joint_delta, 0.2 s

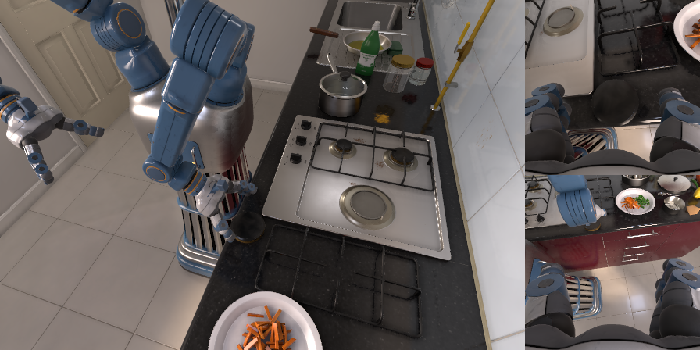R joints 6 25 2 119 48 43 -32, 432 -57 271, 9 77 -63, 98 -17 -6, 115, tips 0 -72 116, 15 70 117, -15 70 117. L joints 9 55 10 122 89 -78 80, 369 295 88, -4 76 -64, 99 -4 -10, 114, tips 0 69 116, 15 -67 117, -15 -67 117. Torso joints 329. Camera 728 486 689, -62 -21 -76, -29 96 -3

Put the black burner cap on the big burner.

L499519499484516496508500t500500500i500500500m500500500
